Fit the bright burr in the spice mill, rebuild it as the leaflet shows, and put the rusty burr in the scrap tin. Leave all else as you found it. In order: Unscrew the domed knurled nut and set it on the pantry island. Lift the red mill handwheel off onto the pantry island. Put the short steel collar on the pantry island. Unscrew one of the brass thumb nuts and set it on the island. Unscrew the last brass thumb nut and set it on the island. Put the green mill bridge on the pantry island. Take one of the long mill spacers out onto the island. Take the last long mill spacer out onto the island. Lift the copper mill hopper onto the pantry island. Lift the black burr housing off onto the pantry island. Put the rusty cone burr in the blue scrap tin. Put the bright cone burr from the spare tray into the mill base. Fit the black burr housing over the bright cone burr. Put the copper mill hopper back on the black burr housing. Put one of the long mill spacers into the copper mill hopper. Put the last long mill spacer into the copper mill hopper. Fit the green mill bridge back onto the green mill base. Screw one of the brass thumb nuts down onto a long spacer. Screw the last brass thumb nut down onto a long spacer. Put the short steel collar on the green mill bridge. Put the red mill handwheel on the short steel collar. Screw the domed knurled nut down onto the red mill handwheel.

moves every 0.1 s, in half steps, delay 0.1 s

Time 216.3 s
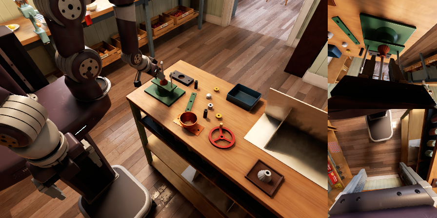C548 R442608293501600500567499574094e394501296 L489642430539581544425500566038e464526403

L515536519
L512526514
L506514508
L502506503
hold
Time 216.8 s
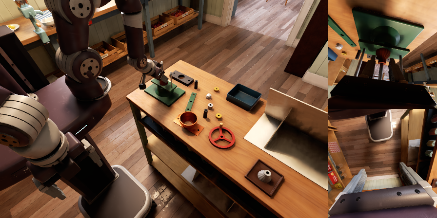C548 R442608294501600500567499574094e394501296 L492649434539581544425500566038e467532407

hold
L500498500500500500462
hold
hold
hold
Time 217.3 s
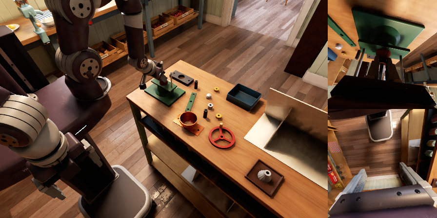C548 R442608293501600500567499574094e394501296 L492649434539581544425500566021e467533407

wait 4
L498500497
hold
hold
L496482498
L496462498
L499434498
L498412497
L496402498
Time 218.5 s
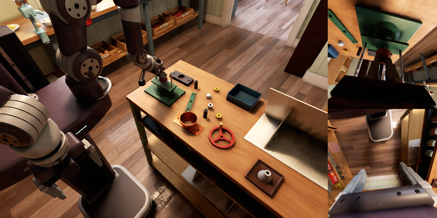C548 R442609294501600500567500574094e394501296 L492641434539581544425500566021e464525403

L497402499
L497404499
Re500502500 L499406498e454440446
L507422496499500498500e468452459
L523444494498500497500
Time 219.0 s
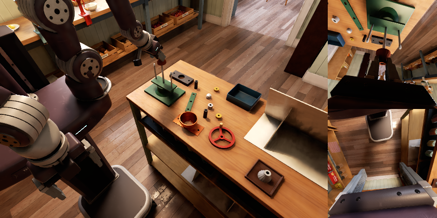C548 R442608293501600500567500574094e394501296 L492615434539581544425500566021e450505387

L554472488497502495500
L583496480494504494500
L596516474494506494500
L599528472495506496500
L599534472496506498500
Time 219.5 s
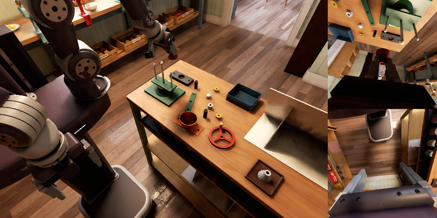C548 R442608294501600500567499574094e395501296 L508610430542582539426505568021e455503385

L599536472
L598538473499504498500
L596538474
L596538474501504497500
L596538474
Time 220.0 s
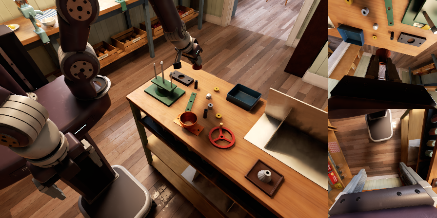C548 R442609293501600500567499574094e395501296 L535621424543583536428507570021e478514389

L594538475502504499500
L595538477503504501500
L595538477504504499500
L595540477
L595540477504502499500
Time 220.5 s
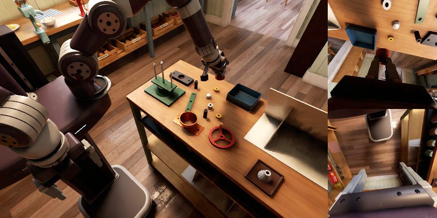C548 R442609293501600500567499574094e395501296 L562634417543583536430505572021e497529386

L594538478504502499500
L590540480504502499500
L584538482507502500500
L560532486
L535520491504502499500
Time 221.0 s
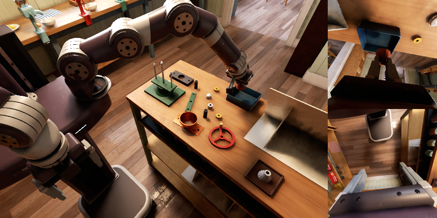C548 R442609293501600500567499574094e395501296 L587646412542582539431501572021e510554381

L515508497
hold
hold
hold
hold
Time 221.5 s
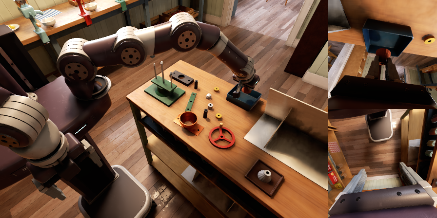C548 R442609293501600500567499574094e395501296 L592649411543581540432500573021e512562380

hold
L496496501
L493494500
hold
hold
hold
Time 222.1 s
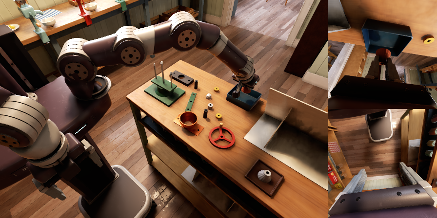C548 R442609293501600500567499574094e395501296 L592649411543581540432500573021e512561380

L497518499
L497540499
L497558499
L497564499
L497550499
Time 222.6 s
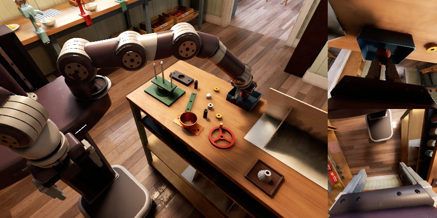C548 R442609293501600500567499574094e395501296 L592660411542581540431499573021e512569380

L496528501
L494508499
L494500499
hold
hold
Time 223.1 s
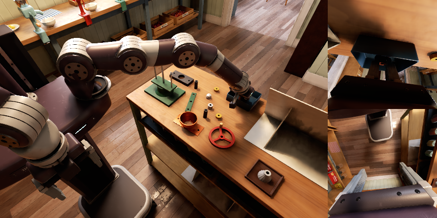C548 R442609293501600500567499574094e395501296 L592666411543581540432500573021e512577380

L497498499500500500517
L496496498
L490486492
L483470485499500498500
L471444474
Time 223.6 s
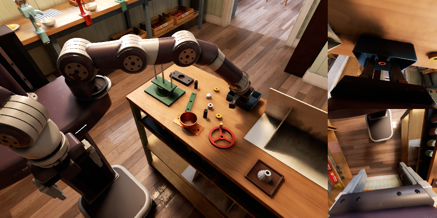C548 R442609293501600500567499574094e395501296 L591664410543581540432500573038e512575379

L460426462497502499500
L453418452497506499500
L450418444500508500500
L450422437501514502500
L454428427502518503500
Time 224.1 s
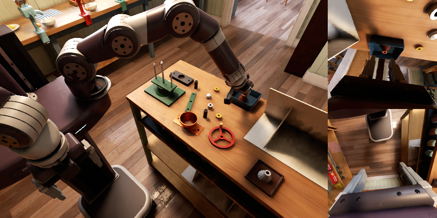C548 R442609293501600500567500574094e395501296 L581644397546580537436502577038e509548374

L458438420502520503500
L461448413499520503500
L464464404498520501500
L471478396498522501500
L480494391498524501500
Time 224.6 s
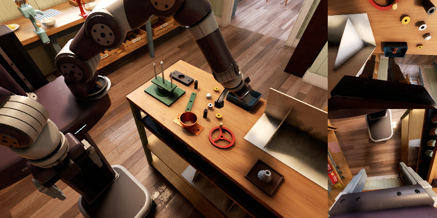C548 R442609293501600500567500574094e395501296 L571631373552581528452500588038e500529363

L489510390497522499500
L494524391497522499500
L499532395497524499500
L500538396497524499500
L501540398497522499500
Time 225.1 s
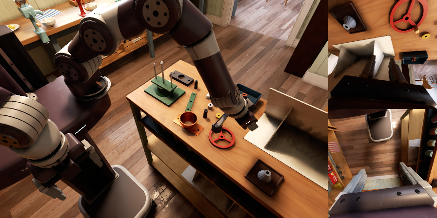C548 R442609293501600500567499574094e395501296 L570636344557581515472502596038e498532349

L504542398499522498500
L507544399499524498500
L510548404500524500500
L512548415502522499500
L515538439502516499500
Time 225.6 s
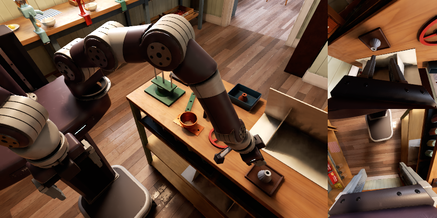C548 R442609293501600500567499574094e395501296 L572650318558581504492501600038e501546336

L514526467502512499500
L507512486
L502500496
hold
hold
